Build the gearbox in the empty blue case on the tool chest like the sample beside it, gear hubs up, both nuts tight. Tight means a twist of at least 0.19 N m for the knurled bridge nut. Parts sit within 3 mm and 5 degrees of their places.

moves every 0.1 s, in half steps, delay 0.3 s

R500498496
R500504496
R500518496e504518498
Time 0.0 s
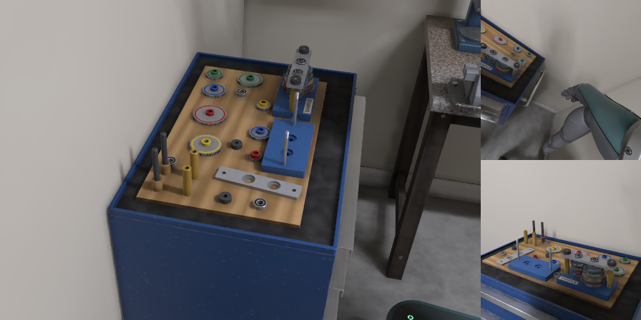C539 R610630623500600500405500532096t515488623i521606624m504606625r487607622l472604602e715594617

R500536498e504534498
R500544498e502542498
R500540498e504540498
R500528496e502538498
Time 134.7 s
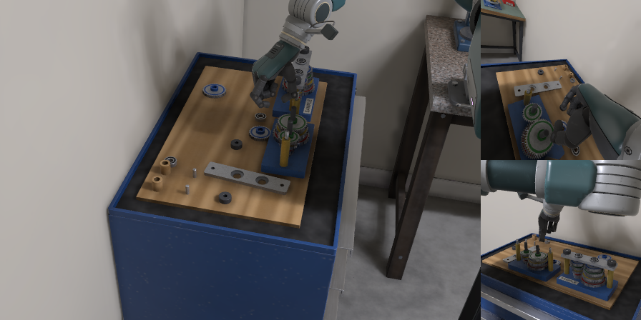C539 R524678521511598482411501454017t517524606i517569608m507543574r490539565l479539559e605617590

R448530585502504502500e478510492
R448530585502504502500
R446528582502504504500
R448530583500504502500
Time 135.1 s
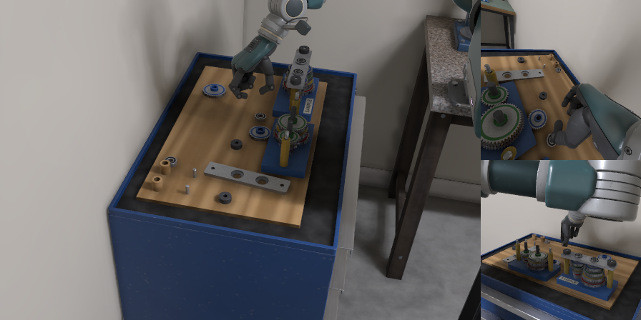C539 R512685539509598481410500456017t517524606i517569608m507543574r490540566l479539559e603619589

R448528583500504502500
R450528579
R455526571502504502500
R466518554
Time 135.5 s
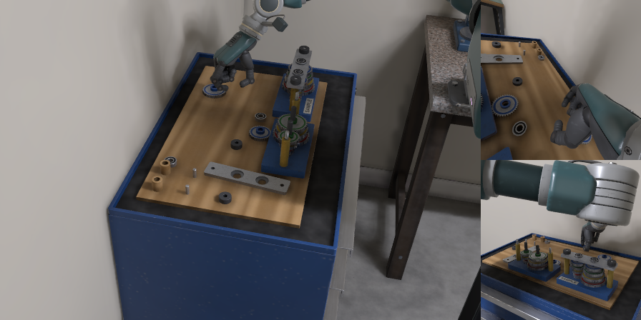C539 R501692557508598481409499459017t517524606i517569608m507543574r490540566l479539559e597623587

R478510535502502502500
R491504515
hold
hold
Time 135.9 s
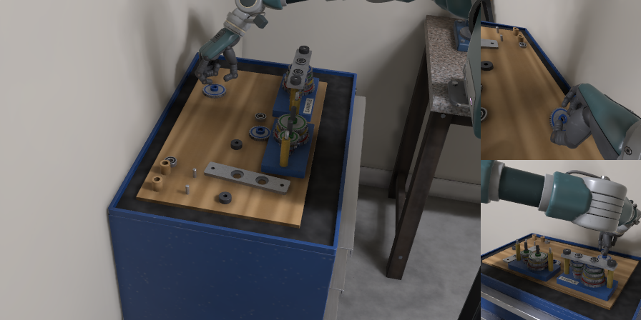C539 R491697572506598480408498461017t517524606i517569608m507543574r490540566l479539559e587629581

R502512496500500502500
R500526496
R500530496500500502500
R500524498t500502500i500497500
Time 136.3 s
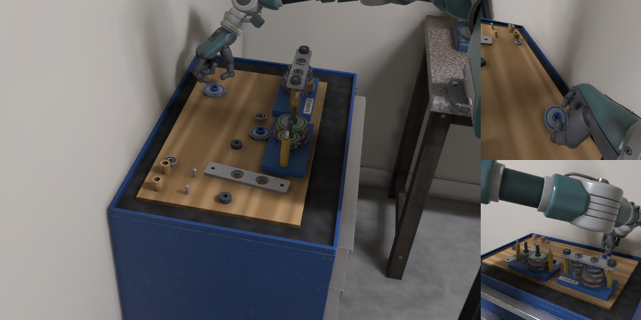C539 R489698575506598480408498461017t517524606i517569608m507543574r490540566l479539559e585630580

R502514498t501505500i501495500
R502504496
Ri500495500
Ri500495500
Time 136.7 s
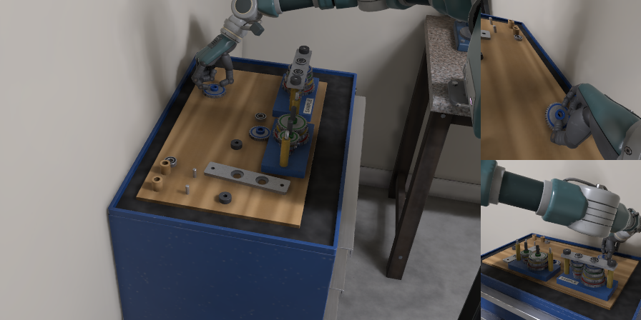C539 R489703575505598480408496461017t517524606i517569608m507543574r490540566l479539559e584633578

Rt500502501i499500500
Rt500502501i500501500
Rt500502499i501496498
Rt501510495i503486493m500500497r500501498l500500498
Rt501518491i504479488r500500497
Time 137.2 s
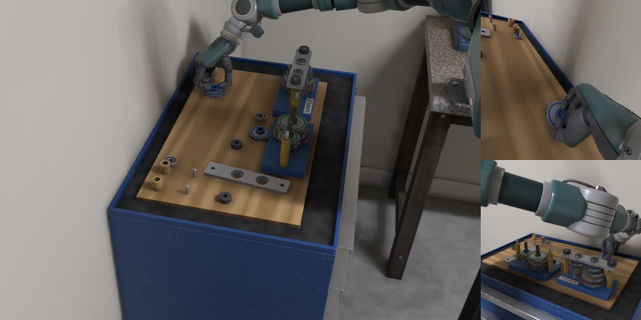C539 R489704575504598480408496461009t518529606i518563608m507543574r490540566l479539559e584634578

Rt502520489i504479487m500500497l501500497
Rt502522489i504478487m500500497r500500497
R504490496i504478486m500500497r500500497l501501497
R504480494m500500497e502486506
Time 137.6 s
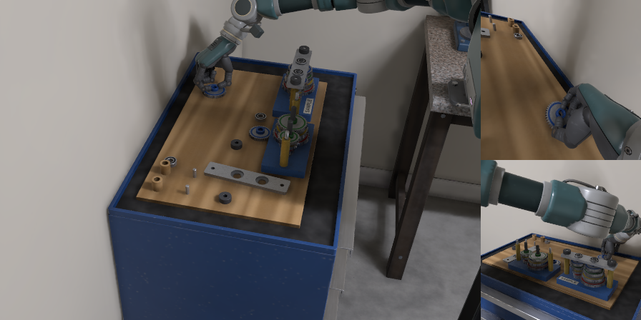C539 R489704575504598480408496461007t518530606i519562608m507543572r490540564l479539558e584634578

R513466483t502520488i504479486m500500497r500500497l500500498
R526454466t502517490i504483489m500500497l500500498
R546450443t501513493i502486492m500500497r500501497l500500498
R559450426t501512493m500500497l500501498
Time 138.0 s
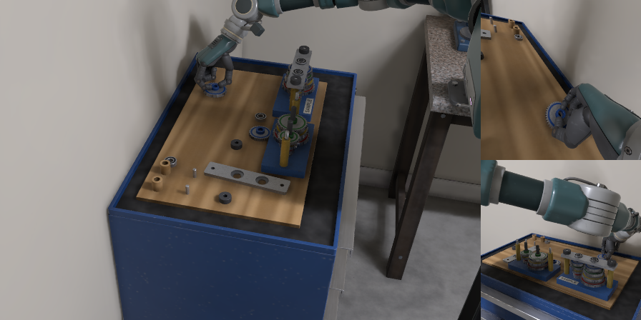C539 R489702574505598480408497461007t518531607i518561609m507543568r490540561l479540555e585632579

R566454418t501515492i503485491r500501498l500501498
R564456416t502517490i504483489m500501498r499501498
R564458414498500500500t502519489i505481488l500501499e547468519
R566456414t502521487i505479486r499501499e547466517
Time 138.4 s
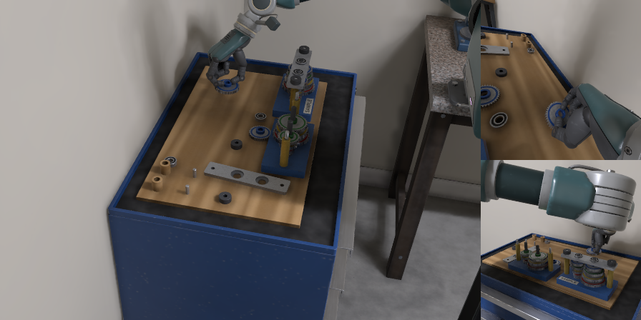C539 R497694565504598481408496461007t518531607i518561609m507543565r490541558l479540553e596625586

R566456414t502522486i505478485m500501499r500502499
R566458414
R564458418
R562462422
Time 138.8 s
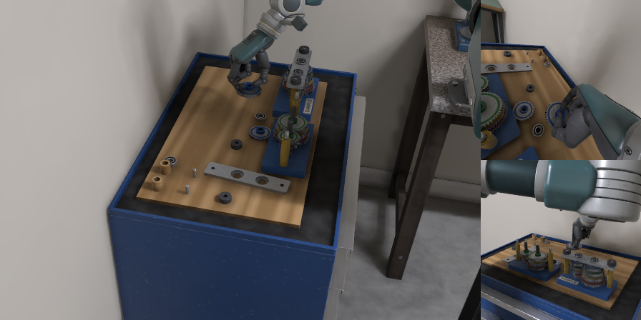C539 R512684546504598480408496462007t519531607i518561609m507544563r490542556l478541551e606618590

R548468437500502500500
R533478456
R518488477
hold
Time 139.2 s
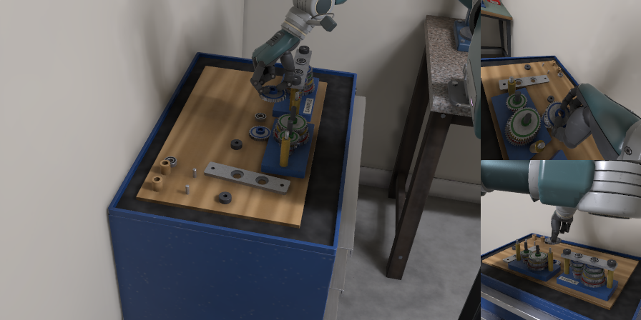C539 R525676529504598480408496461007t519531607i518561609m507545562r490543556l478542551e613615592

hold
hold
R519500485500498498500
R534504474500498496500
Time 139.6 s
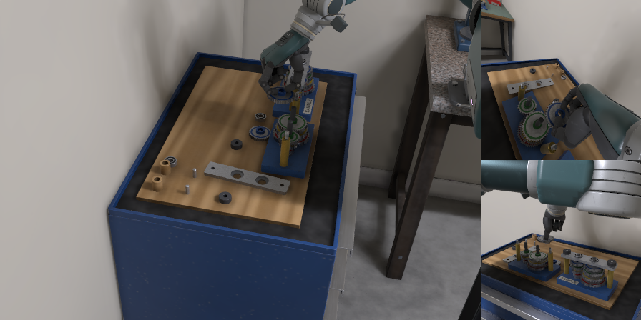C539 R528674526504598480407496462007t519531607i518561609m507545562r490543556l478542551e614615592

R540510473
R532514478500500498500
R519518485500500498500
R509518493
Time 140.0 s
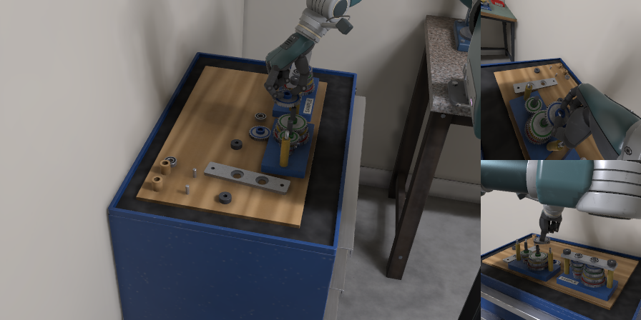C539 R532675523506598480408498461007t519531607i518561609m507545562r490543556l478542551e615615592

R502512496
hold
hold
hold
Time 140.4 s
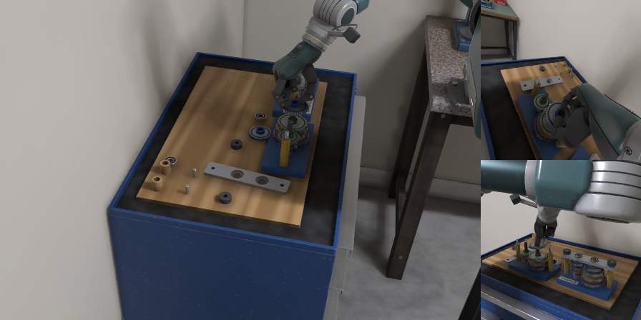C539 R536679521507598480408499461007t519531607i518561609m507545562r490543556l478542551e616616592

R502514498
R502528498
R502532498
R500522496
R502512496
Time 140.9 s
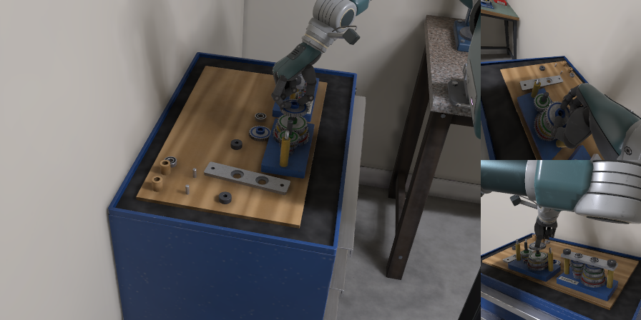C539 R535680521507598480408499461007t519531607i518561609m507545562r490543556l478542551e616616592

hold
hold
hold
Rt500517490i504482489
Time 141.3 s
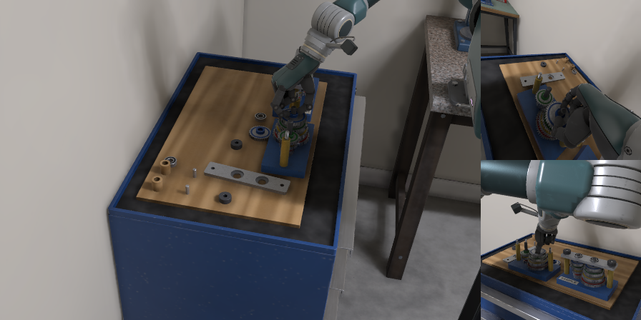C539 R535685521507598480408499462007t519531607i518561609m507545562r490543556l478542551e615618592

R500496496t500506497i501493497
Rt500499500i500501500
Rt500498500
Rt500497500i500502500
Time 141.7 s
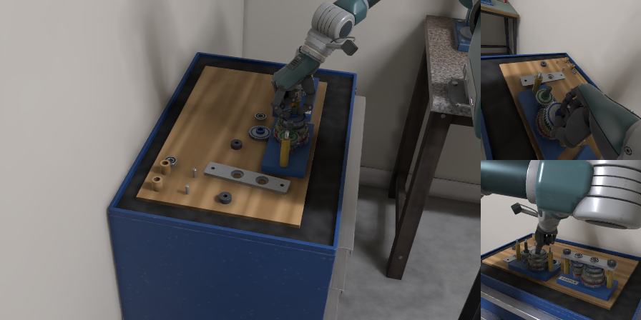C539 R536686521507598480408499462007t519531607i518561609m507545562r490543556l478542551e615618592

Rt500497500i500502499
Rt499495500i499507499m500499502r500499501l500499501
Rt499498499i499505499m500499506r500499502l501498503
Rt499501499i500501499r500498506l500498505
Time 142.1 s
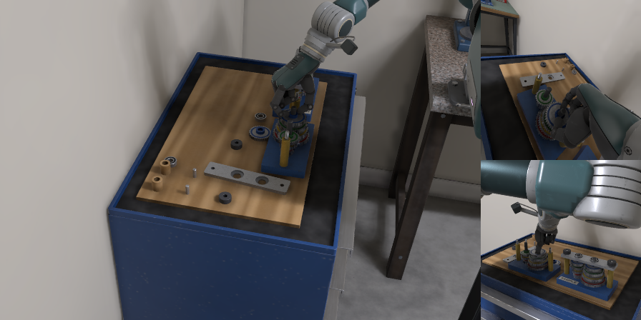C539 R535685521507598480408499461011t519529607i518563609m507545562r490543556l478542551e615618592

R502484498t499500499i500501499m500500506r500499504
R502462496t499499500i500501500m500500506r500497504
R496438500500494500500r500499505l501500502e506476502
R488426501500486500500m500499504e498472502
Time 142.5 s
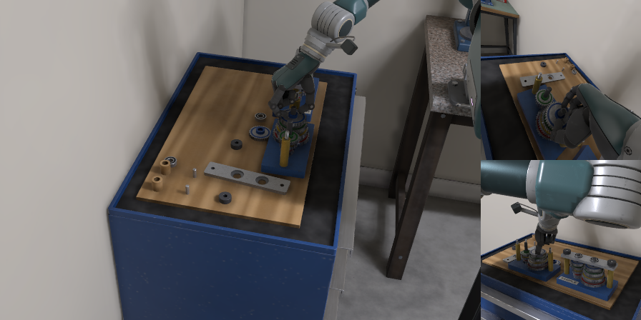C539 R535685521507598480408499462014t518527606i517567608m507544568r490541560l478539555e615618592

R473454510500470500500l501500502
R461502515500452500500l500500502
R452544521500442500500r500500501
R450568521500440502500l500500502
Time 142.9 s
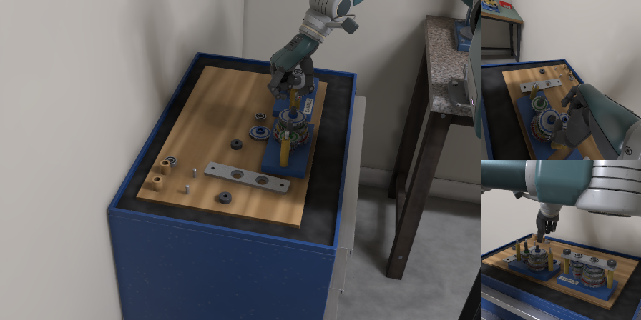C539 R534673522508598481411499455016t517525607i517569608m507543574r490540565l479539557e615614592

R457580517500444502500
R463586515500448502500
R473574510500462502500
R486558505500480502500
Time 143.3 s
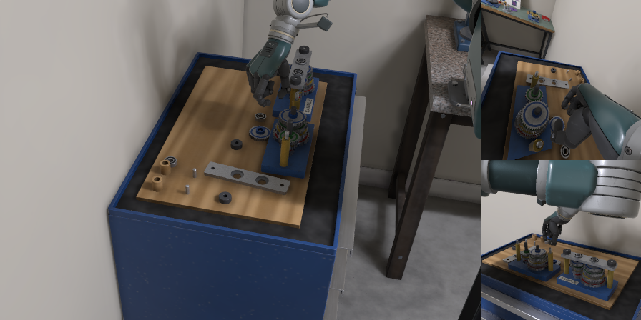C539 R524683527515598485435498424016t517525607i517569608m507543574r490540566l478539559e604617590

R496532502502492502500
hold
R502500498
hold
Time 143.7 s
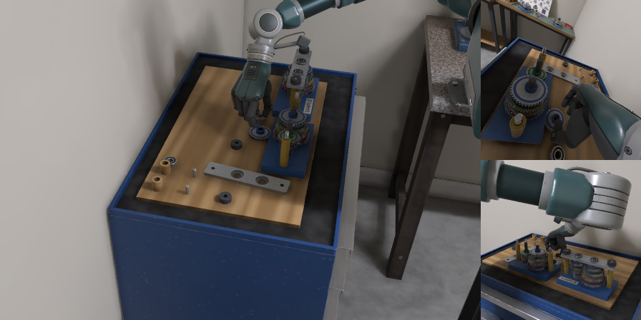C539 R518697529517598488454497411016t517525607i517569608m507543574r490540566l479539560e592626584

R502500498
R502510496
R502522496
R500528496
R500526498t500501500i500499500
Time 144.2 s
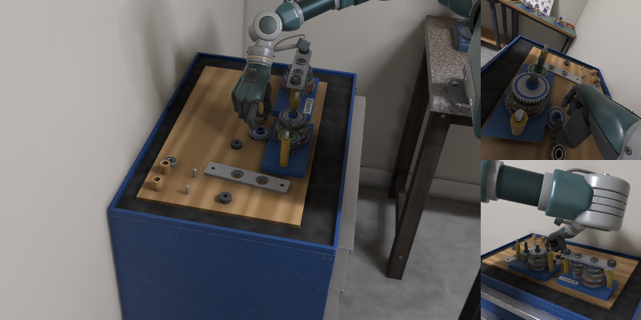C539 R518698529516598489454498411016t517525607i517569608m507543574r490540566l479539560e592627584

R502518498t501505500i501495500
R502508498
Rt500504500i500495500
Ri500495500
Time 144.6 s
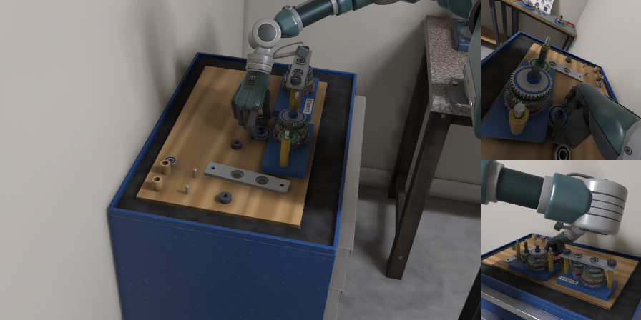C539 R518703529517598489454498411016t517525607i517569608m507543574r490540566l479539560e591630583

Ri500499500
Rt500498499i501498499
Rt501508496i502491495m500500498r500500498l500500498
Rt502516492i504483490m500500497r500500497l501500497
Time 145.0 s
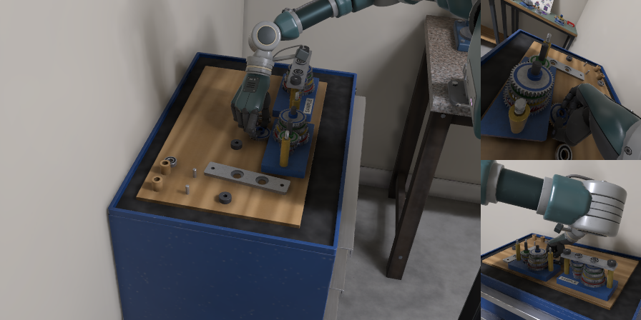C539 R518704529516598489454498411009t518530607i518564608m507543574r490540566l479539560e591630583

Rt502521489i504480487m500500497
Rt502520490i504481488m500500497r500500497l501501497
Rt502517492i504482490m500500497r500500497
Rt501512494i503486493m500500497l500500498
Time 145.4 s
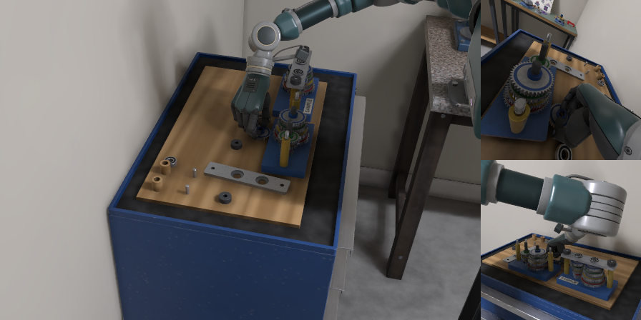C539 R518704529516598489454498411008t518530606i518562607m507543573r490540565l478539559e591630583

Rt501509496i502488495m500500497r500500497l500500498
Rm500500497l500500498
Rm500500497r500501497l500501498
Rt501511494i502487493m500500497l500501498
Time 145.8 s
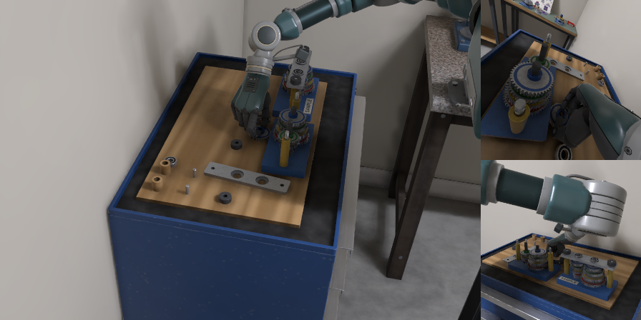C539 R518704529516598489454498411007t518531606i518562608m507543569r490540561l479540555e591630583

Rt501514493i503485492r500501498l500501498
Rt501517491i504483489m500501498
R502494496t501519489i503480487r499501499l500501499
R502486496t502521488i503478485
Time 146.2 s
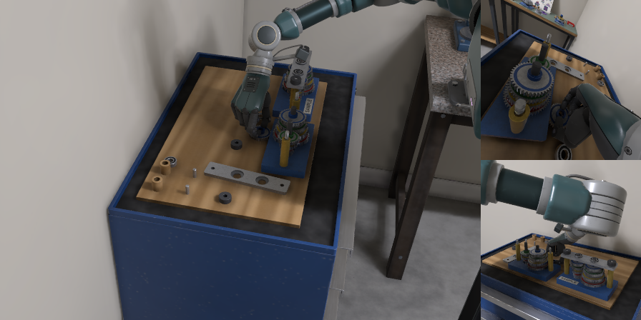C539 R518704529516598489454498411007t518531607i518562608m507543565r490541558l479541553e591630583

R502470496498502500500t502519489i504480487m500501499r499501499l500501499e504482506
R502454496t501515492i503484490m500501498r500501498
R503434490500506502500t501510494i502488493l500500499
R505418480500512502500t502511494i501487493r500501499
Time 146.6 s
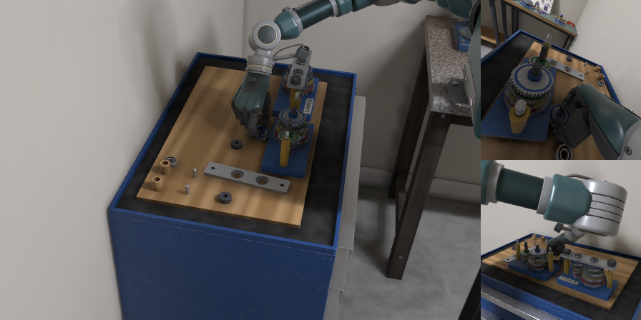C539 R518703529517598489454498411007t517531607i518562608m507544563r490541557l478542551e591630583

R512410467500524500500t503513493i499485491r500501500
R519414451500534500500t503515491i503483489m500500501
R524430440502544500500t502518490i504481488
R527450434500550500500t502520488i505479486e517464509
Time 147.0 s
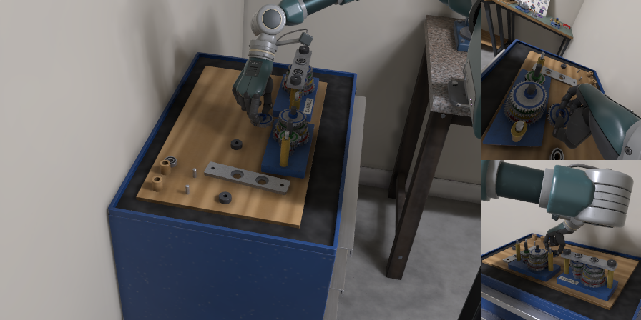C539 R519691528515598488450497413007t517531607i519562609m507545561r490542555l478542550e594624585

R524468440498544500500t501522487i505478485
R517482451498534500500
R510492471498522500500
R505496486
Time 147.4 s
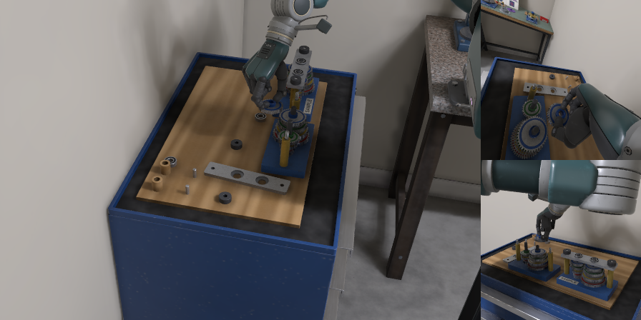C539 R523676517511598485427498431008t519531607i518562609m507545562r490543555l478542550e599616589

hold
hold
R521502489506500498500
R535506482510500499500
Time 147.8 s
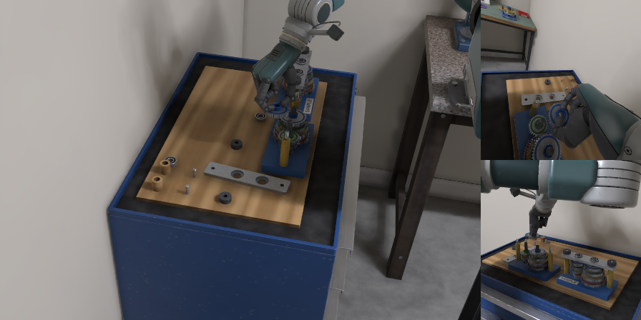C539 R525674510508598481417497444007t517531607i518562609m507545562r490543555l478542550e600615589

R540510479510500499500
R533514484508500499500
R521518489
R508520495
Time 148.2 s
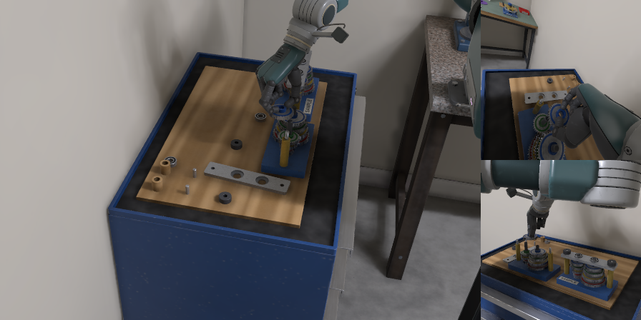C539 R529675509509598485417499444007t517531607i518562609m507545562r490543555l478542550e600615589

R502512496
hold
hold
R502514496
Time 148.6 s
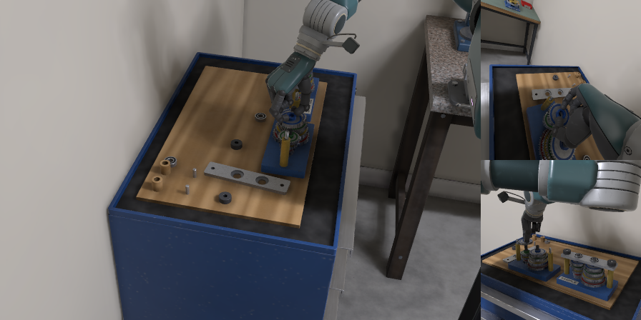C539 R533678507510599488417502444007t517531607i518562609m507545562r490543555l478542550e600616589

R502528498
R502532498
R502524498
hold
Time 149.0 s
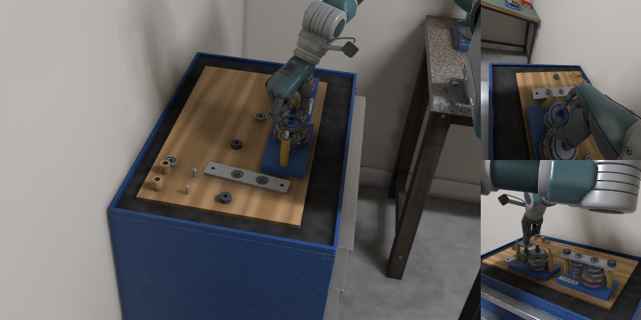C539 R533681507510599488417502444007t517531607i518562609m507545562r490543555l478542550e600617589

R502502496
hold
hold
Rt501512494i502488493
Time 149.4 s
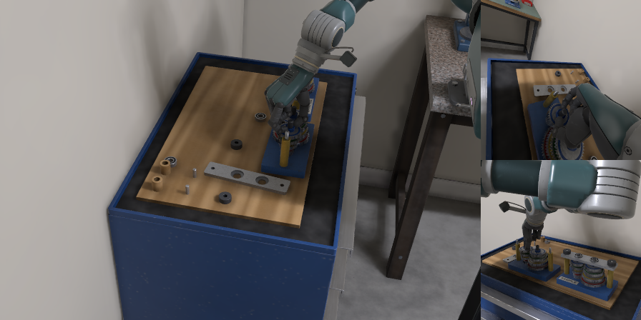C539 R533685507510599488417502444007t517531607i518562609m507545562r490543555l478542550e600619588

Rt500499500i500499500
Ri500501500
Rt500498500i500502500
Rt500498500i500503500
Rt500497501i500503500
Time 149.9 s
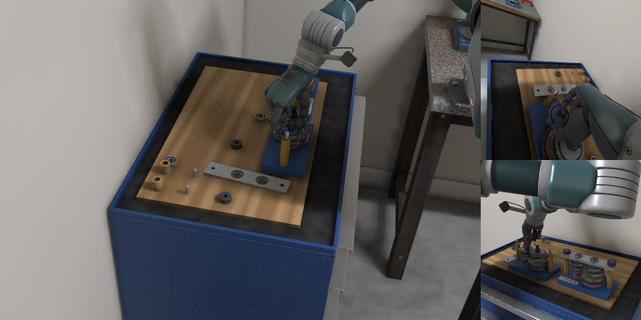C539 R533685507510599488417502444008t517530607i518562609m507545562r490543555l478542550e599619588

Rt500496499i500505499m500499504r500499504l501498503
Rt500498499m500498507l500499503
R502496498i500501499m500499508r500498507l501498506
R502476498t499498500i499503500m500499507r500499504l500499503
R498456494500498500500t499497500m499500505r500500502l501498503
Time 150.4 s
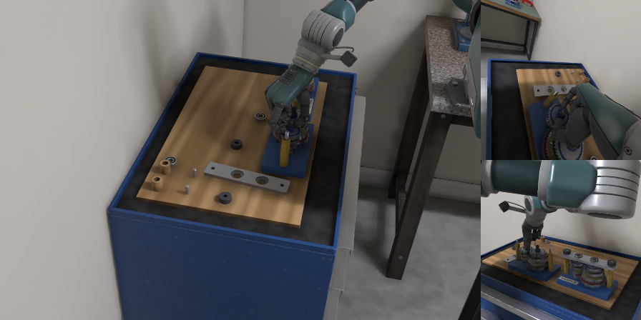C539 R533685507510599488417502444013t517527607i518566609m507545563r490543556l478542551e599619588

R485444483502486502500t499492501i499508500r500500502l501499503e482476497
R470450470506474504500t499491501i499508500e455472487
R451484455507458509500m500500501r500500502e428490471
R438524444507446509500t500497500r500500502l500500501
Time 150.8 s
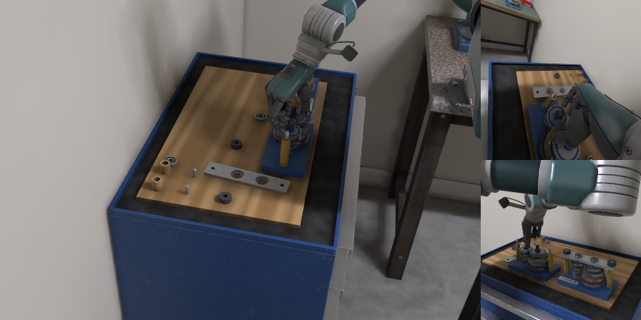C539 R533682507510599488417501444016t517525606i517569608m507543572r490541562l478540556e600617589

R434554441507442511500l500500501
R438568444505446512500
R451578453503454512500r500499501
R464580463503464510500
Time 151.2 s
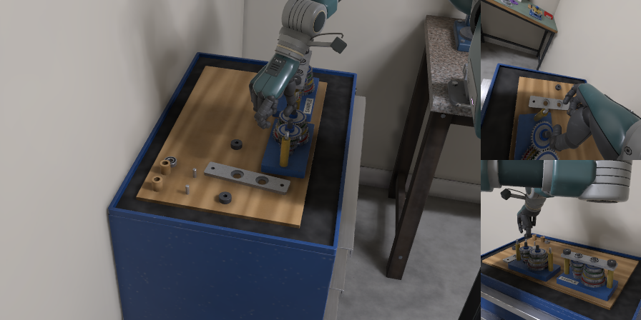C539 R523677499507600495436501423029t516516607i516577608m506543574r490541564l479539559e586615583

R479570479502478506500
R493552489500490504500
R500528496
hold
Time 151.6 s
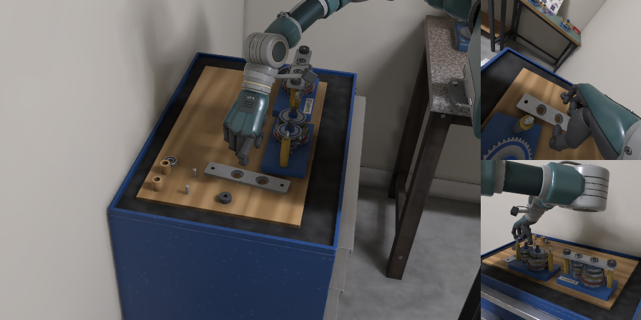C539 R512691490502600499462500408029t516516607i516578608m506543574r490540566l479539559e571625571

hold
hold
R500512496
R502524496e496508494
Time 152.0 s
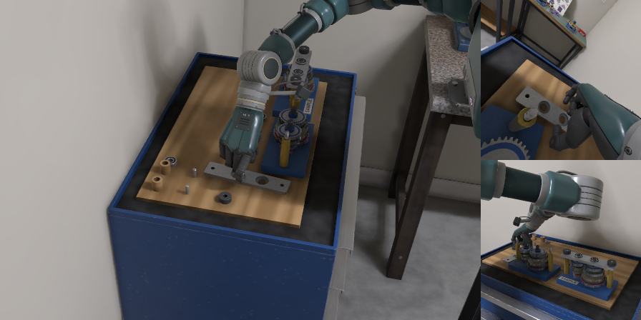C539 R510700489500600499468499405029t516516607i516578608m506543574r490540566l479539559e570630569

R502530496
R502522498t500502499i500498499
R502514498t501507499i501493499
R502506498t501511499i501489500
